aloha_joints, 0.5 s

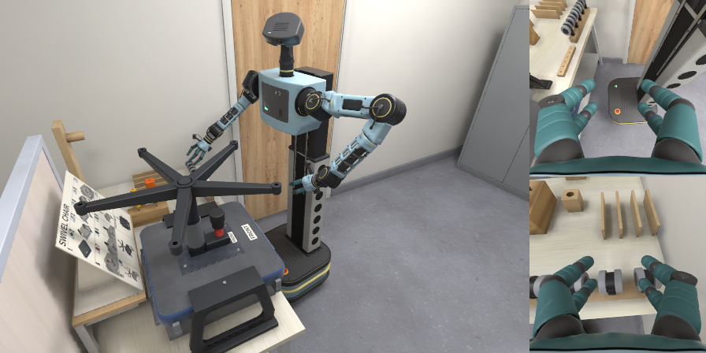R joints -53 48 16 102 10 -12 139, 353 -508 791, 74 -15 -66, -22 -98 -1, 62, tips 19 -39 131, 19 39 131, -19 39 131, -19 -39 131. L joints 34 109 -100 133 145 -37 -44, 145 229 905, -5 -80 -60, -100 7 0, 59, tips 19 38 131, 19 -37 131, -19 -37 131, -19 37 131. Torso joints 758. Base. Camera 894 1055 1635, -48 -70 -52, -82 57 -2
[0.598, 1.909, -1.741, 2.328, 2.531, -0.650, -0.776, 0.53, 0.019, 0.038, 0.131, 0.019, -0.037, 0.131, -0.019, -0.037, 0.131, -0.019, 0.037, 0.131, -0.919, 0.842, 0.275, 1.779, 0.168, -0.202, 2.420, 0.56, 0.019, -0.039, 0.131, 0.019, 0.039, 0.131, -0.019, 0.039, 0.131, -0.019, -0.039, 0.131, 0.758, 0.000, 0.000, 0.000]

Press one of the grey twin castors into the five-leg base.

[0.598, 1.909, -1.741, 2.327, 2.531, -0.650, -0.776, 0.54, 0.019, 0.038, 0.131, 0.019, -0.038, 0.131, -0.019, -0.038, 0.131, -0.019, 0.038, 0.131, -0.678, 0.554, 0.280, 1.140, 0.016, 0.607, 2.216, 0.56, 0.019, -0.039, 0.131, 0.019, 0.040, 0.131, -0.019, 0.039, 0.131, -0.019, -0.039, 0.131, 0.758, 0.000, 0.000, 0.000]
